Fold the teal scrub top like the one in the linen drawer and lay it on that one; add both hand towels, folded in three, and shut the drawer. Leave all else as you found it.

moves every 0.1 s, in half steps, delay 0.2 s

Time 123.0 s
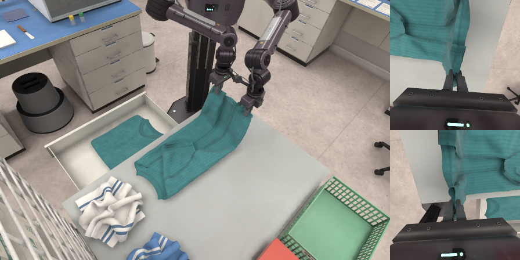C552 R546711473500600500427500432006e479614488 L577711440500600500573500568008e605620507

hold
hold
L501498507
hold
hold
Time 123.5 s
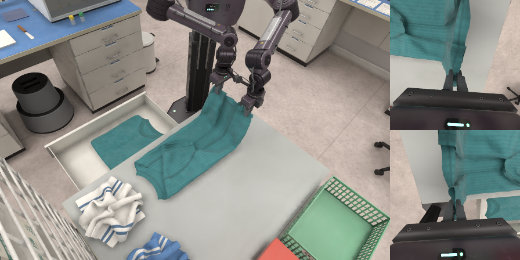C552 R546711473500600500427500432006e479614488 L578711440500600500573500568008e606620507

hold
hold
B501499500
B504493500
B510484500
L497500501 B517474500
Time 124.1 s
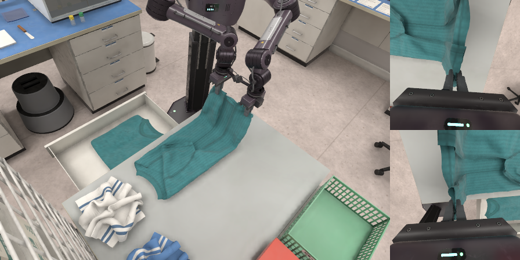C552 R546711473500600500427500432006e478614487 L578711440500600500573500568008e605619506

B522465500
B527458500
B530452500
L500498504 B533448499
B534446499
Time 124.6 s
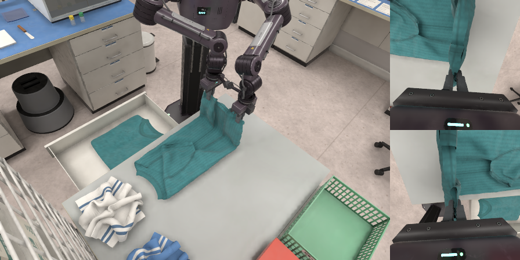C552 R530712458500600500427500432006e460615471 L562711425500600500573500568008e587620490

B534446500
B534446500
B533449500
B530453499
B526459499
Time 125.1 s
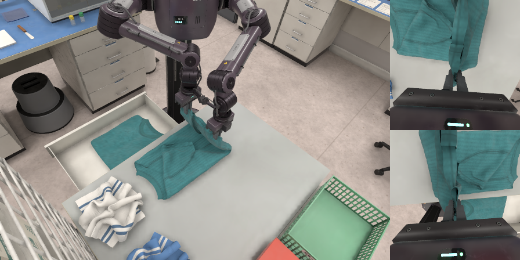C552 R504711435500600500427500432006e434614447 L536711402500600500573500568008e561620466

B521466500
B516475500
B511483500
B505492500
hold
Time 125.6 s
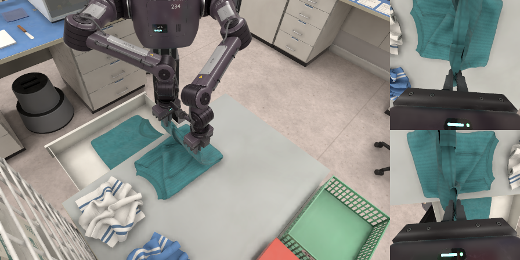C552 R486712419501600500427501432006e419614434 L518711386500600500573500568008e547619453

hold
hold
hold
hold
hold
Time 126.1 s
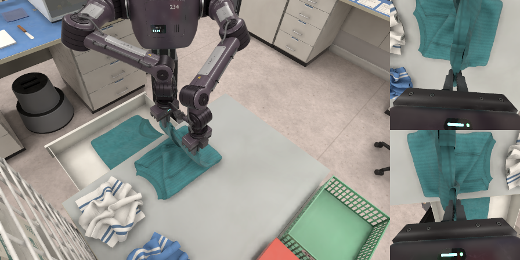C552 R486711419500600500427500432006e419614433 L518711386500600500573500568008e546620452

L500498504
hold
hold
R495506497 L494506499
R486516488 L487516491
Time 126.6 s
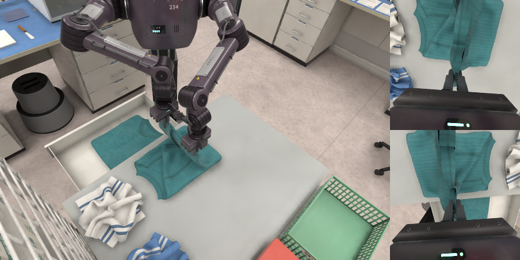C552 R486711419500600500427500432006e419614433 L518711386500600500573500568008e546619452

R476526481 L478528485
R471532477 L474534481
R470534479 L472536480
R472532480 L472532480e401564512
R478524485500498500500 L474520485e434536512
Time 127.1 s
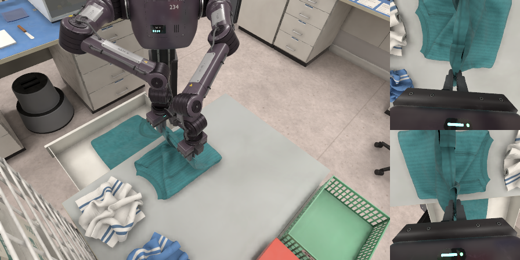C552 R481718414500600500427500432006e415618433 L513718381500600500573500568008e530629451

R485516490 L483510494e477508506
R495506496
R502500501 L505500509
L505498507
hold
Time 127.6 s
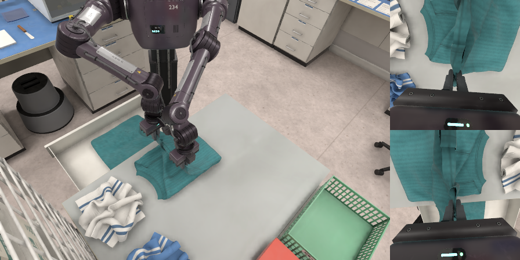C552 R476723410500600500427501431006e414620433 L507723377500600500573500568008e522632452

hold
hold
R503498504
R505498504 L507496508
hold
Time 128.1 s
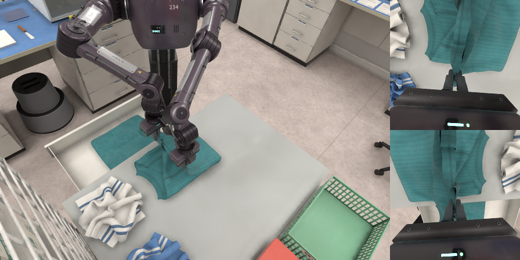C552 R476723410500600500427500431006e414620433 L508723377500600500573500568008e522632452

hold
hold
hold
Le487522505
R503498504 L505498507 B500501499
R505498504 L506500510500498500500 B500501498
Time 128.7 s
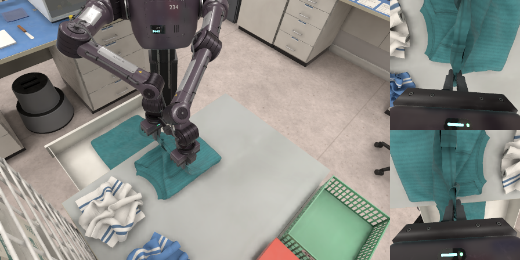C552 R477723410500600500427500431006e414620433 L508723377500600500573500568008e522633452

R508498506500498500500 L512498512 B501501496
R510498507 L515498514500498500500 B502500494
R510498507500498500500 L517498515500496500500 B503501493
R510498507500496500500 L517498515500496500500 B503501492
R514498507500496500500 L521498517500496500500e523498498 B503501490
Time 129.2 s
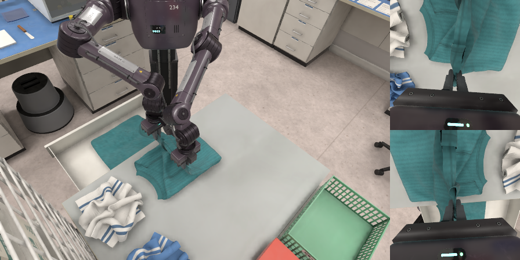C552 R477723411500600500427500432006e414621433 L508723377500600500573500568008e525632450

R517498511500496500500 L525498521500496500500e531498495 B503501488
R516498512500494500500 L526498524500494500500 B504502487
R519498511500494500500 L527498522500494500500 B505502486
R523500511500494500500 L530498521500494500500 B505502485
R523500511500494500500 L531498522500494500500 B505502484
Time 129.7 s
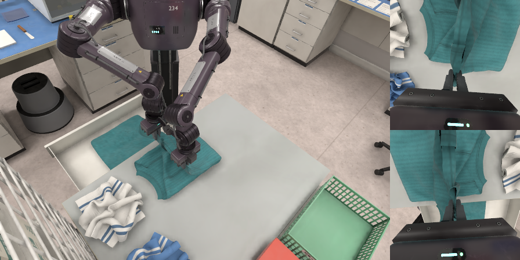C552 R477723411501600500427501431006e414621434 L508723377500600500573500569008e534629445

R522498513499494502500 L532498525500494500500 B505502482
R524498514499492502500e530496497 L534498526500492500500 B506502481
R526498515500492500500 L537498525500492500500 B506502481
R526498515501492498500 L537498525500492500500 B507502480
R526500515500492500500 L539498526503492499500 B507502479
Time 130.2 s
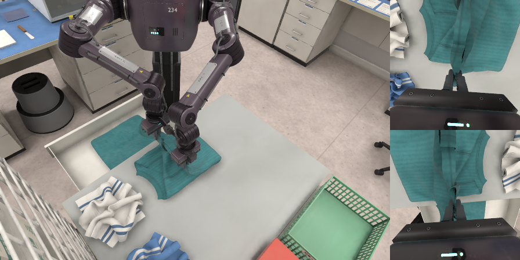C552 R477723411500600500427500431006e415620434 L508723378500600500573500568008e544625438

R528500516500492500500 L539498526503492499500 B507503478
R530498517500490500500 L539498526500492500500 B507503478
R531498518500490500500 L542498527500490500500 B507503477
R532498516498492499500 L544498528500490500500 B507503476
R531498515498492499500 L541498529500490500500 B507503476
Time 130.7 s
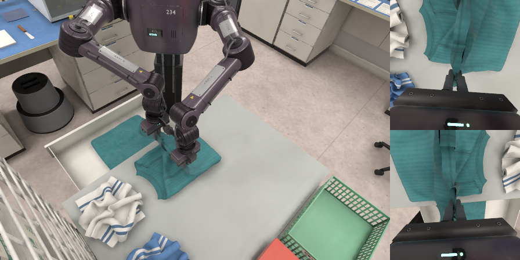C552 R477723411500600500427500431006e415621435 L508723378500600500573500568008e552624431

R530498517500490500500 L540498528500490500500 B508502476
R530498517500490500500 L542498527500492500500 B508502476
R530498517500490500500 L542498527501492498500 B508503476
R530498517500490500500e530496497 L542500527501490498500 B508503476
R531498518500490500500 L542498527500490500500 B508503476
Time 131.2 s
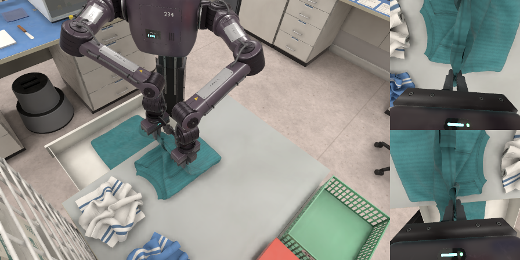C552 R477723411500600500427500432006e415622436 L508723378500600500573500568008e558623423

R530498517500492500500 L542498527500490500500 B507503477
R527500518500492500500 L540498528500490500500 B507503477
R527500518500490500500 L538498527500492500500 B507503477
R528498516501490498500 L537498525501492498500e531494513 B507503477
R528498516501492498500 L537498525501492498500e527492513 B507502478
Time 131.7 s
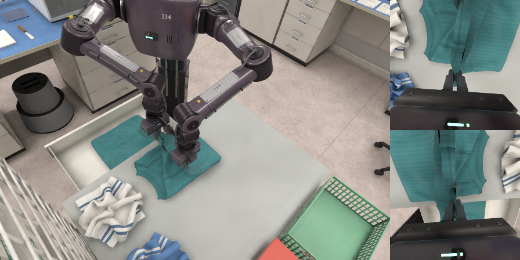C552 R477723411500600500427500432006e416621437 L508723378500600500573500568008e563623417

R526498515500492500500 L535498524500492500500 B507502479
R524498514498492499500 L533498523500492500500 B506502480
R524498514498494499500 L534498521500492500500 B506502481
R523498516500494500500 L533498523500494500500 B506502482
R521498512500494500500 L530498521501494498500 B506502483
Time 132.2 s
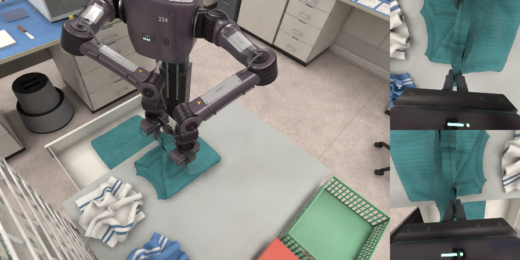C552 R476723411500600500427500432006e415622438 L508723378500600500573500568008e566622411

R519500511500494500500 L527498518501494498500 B505502484
R517500511500494500500 L523498516500494500500 B504502485
R517498511500494500500 L523498518500494500500 B504502486
R516498512500494500500 L521496517500496500500 B504502488
R513498511500496500500e514494498 L518498513500496500500 B504501489
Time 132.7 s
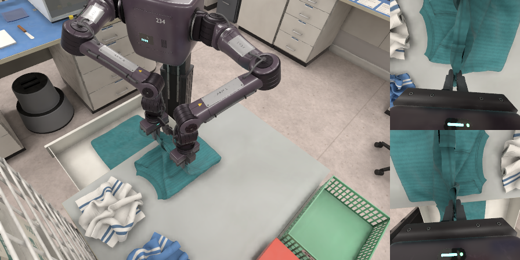C552 R476723411500600500426500432006e415623439 L507723378500600500574500568008e567622407

R510498507500496500500 L517500511500496500500 B503501491
R508498506 L513498511 B502501492
R507500508500498500500 L511498510500498500500 B502501493
R505498507 L509498509498498499500 B502501495
R503498504500498500500 L505498507 B501501497
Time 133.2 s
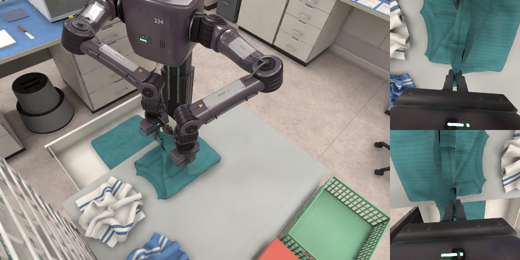C552 R476723411500600500426500432006e415622439 L507723378500600500574500567008e568622405

R503498504 L503498504500498500500 B501500498
hold
hold
hold
hold
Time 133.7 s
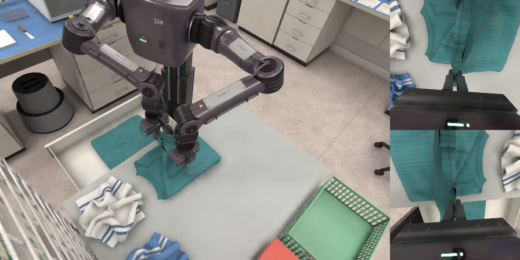C552 R476723411500600500426500432006e415622439 L507723377500600500574500568008e568622405

R492508498502500496500 L493508496502500496500
R483520489505500494500 L483520489505500494500
R473532482508500493500 L474530485509500491500
R469538481510500489500 L469536481510500489500
R470538483509500487500 L471538481510500489500
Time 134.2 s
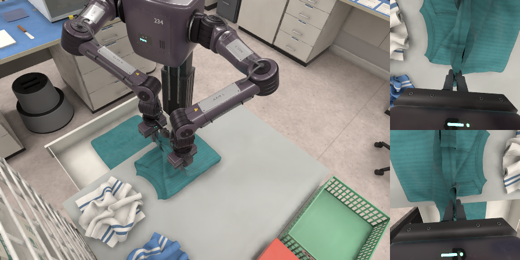C552 R473727408504600504427505432006e413625439 L504727375504600504573494568008e560624400

R472538484508500488500 L475536483508500488500
R478536487509500491500 L479534488507502490500
R480536486509502491500 L481536489507502490500
R481536489506502492500 L482536487506500492500
R481536489505500494500 L482534487505500494500
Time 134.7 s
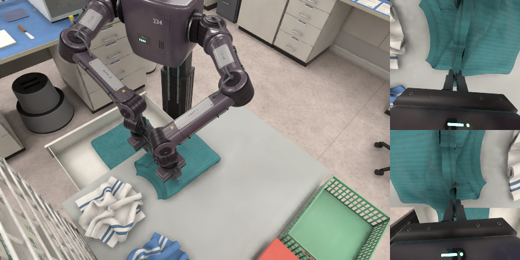C552 R466738403514598513428519434006e410633440 L498738370514598513573481566007e541630394

R483534489505500494500 L483534489505500494500
R487532491505500494500 L487532491505500494500
R489524495503500495500 L489524495503500495500
R492514498502500496500 L494514499502500496500
R496506503 L497506501
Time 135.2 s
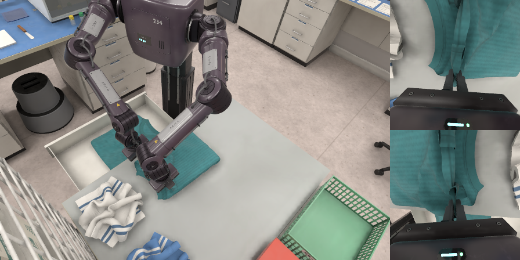C552 R462748400520596518429527435006e412640441 L493748366520596518571473565007e526638394

hold
hold
hold
hold
hold
R496498503 L498498504
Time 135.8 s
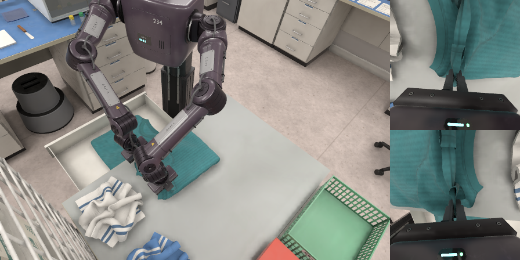C552 R462749400520596519429528435006e412641441 L493749366520596519571473565007e524639394

R494498504 L496498505
hold
hold
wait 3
R498506504499500502500 L500504504499500502500
R498512504496500503516 L499510502496500503515
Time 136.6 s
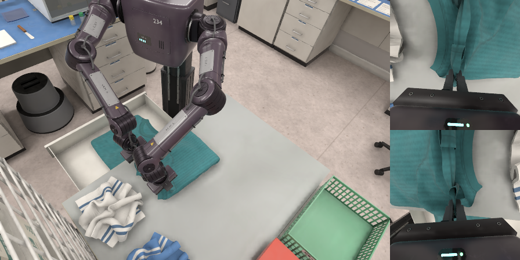C552 R461749400520596519429528435006e412641441 L492749366520596519571473565007e524639394

R493512496493500505500 L493512496493500505500
R485508490491500509534 L485508490491500509533
R483506489490500511500 L484504488491500509500
R485504490491500509531 L486502488491500509540
R487500491492500507500 L485500490493500510536
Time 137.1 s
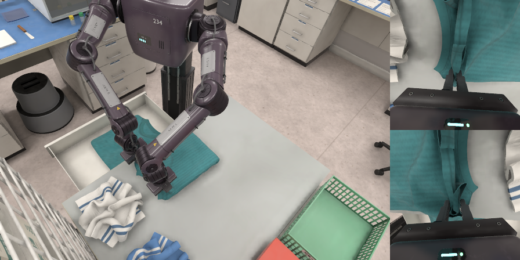C552 R459752397514598513428519434039e413642441 L490752364514598513572481566021e526640394

R485498490494500508517 L487498491494500508535
R485498490495500506500 L487498491495500506500
R488498492496500505500 L488498492496500505500
R492500498 L493498496
hold
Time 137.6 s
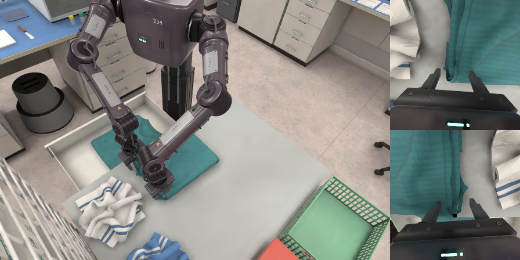C552 R455752394508599507427511433070e413641440 L486752360508599507573489567070e529640394

R498498504
hold
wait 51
R498502504501500498500e504516502 L499502502501500498500
R498508504e505522503 L499508502
R497512505504500497500 L499512502502500496500
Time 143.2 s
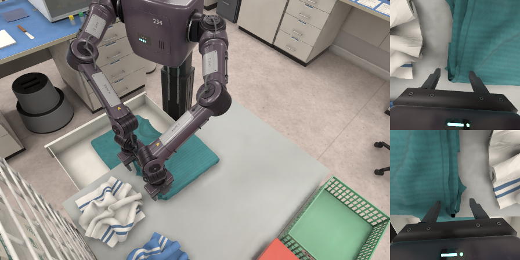C552 R455752394508599507427510433070e413642441 L486752360508599507573489567070e528640394

R498514504504500495497 L500514500504500495500
R498516504503500495500 L500516500504500495500
R496516505503500495500 L498514499503500495500
R496510505 L497510501502500496500
R497506505504500497500 L499506502501500498500
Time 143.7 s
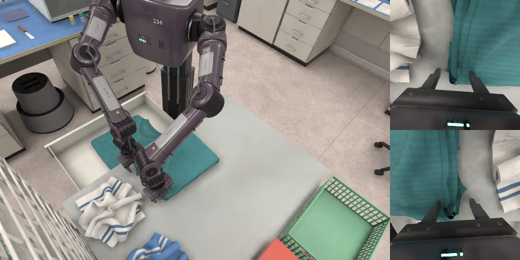C552 R455756394511599510427515433070e415646441 L486756359511599511573485567070e520644395

R498504504
R499502502500500500500
hold
hold
hold
